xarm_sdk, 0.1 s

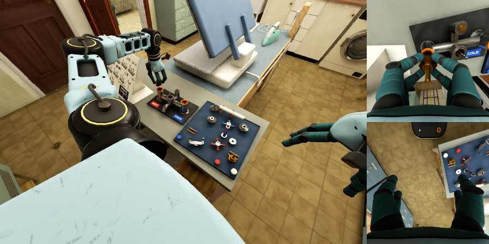R 411 -18 332, 0 0 -100, 0 100 0, 112, tips 19 -66 131, 19 66 131, -19 66 131, -19 -66 131. L 362 657 141, 0 0 -100, 11 -99 0, 12, tips 19 14 130, 19 -15 130, -19 -13 130, -19 14 130. Base. Head 54 53. Camera 97 63 634, 35 48 -81, 81 -59 0
right.set_servo_cartesian([411.1, -18.2, 331.9, -179.9, -0.1, -180.0])
right.set_gripper_position(850)
right.move_thumb(18.6, -65.8, 131.2)
right.move_index(18.6, 65.7, 131.2)
right.move_middle(-18.6, 65.7, 131.2)
right.move_ring(-18.6, -65.7, 131.2)
left.set_servo_cartesian([361.7, 657.3, 140.5, 179.8, -0.1, 6.5])
left.set_gripper_position(94)
left.move_thumb(19.3, 13.9, 129.8)
left.move_index(18.6, -14.7, 130.2)
left.move_middle(-18.6, -13.2, 129.8)
left.move_ring(-18.6, 13.9, 129.9)
base.move(0.0, 0.0, 0.0)
head.move(54.0, 53.5)

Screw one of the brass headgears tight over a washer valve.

right.set_servo_cartesian([410.9, -18.2, 332.0, -179.9, -0.1, -180.0])
left.set_servo_cartesian([361.5, 656.6, 137.8, 179.8, -0.1, 6.4])
left.set_gripper_position(0)
left.move_thumb(18.9, 3.0, 125.2)
left.move_index(19.1, 4.7, 121.2)
left.move_middle(-18.6, 2.9, 122.5)
left.move_ring(-18.6, -3.2, 122.1)
base.move(0.0, -0.1, 0.0)
